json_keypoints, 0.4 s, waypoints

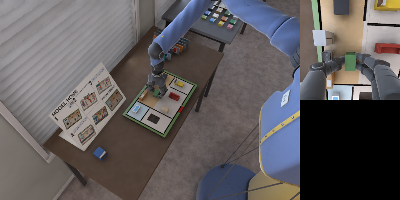R 716 -305 43, -1 0 -100, -96 30 1, 20, tips 0 -21 176, 15 21 178, -15 22 177. Base. Camera 526 592 1285, 14 -55 -82, -97 -26 1
{"arm": {"points": [716.8, -304.9, 162.6, 734.7, -311.1, 42.5, 696.6, -299.3, 42.8], "thumb": [0.0, -20.8, 175.7], "index": [15.2, 21.2, 177.7], "middle": [-15.2, 21.8, 177.3]}, "base": [0.0, 0.0, 0.000]}

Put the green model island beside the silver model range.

{"arm": {"points": [717.1, -304.0, 163.3, 738.7, -311.8, 43.1, 693.2, -297.6, 43.4], "thumb": [0.0, -25.4, 176.0], "index": [15.2, 26.0, 177.9], "middle": [-15.2, 26.2, 177.5]}}
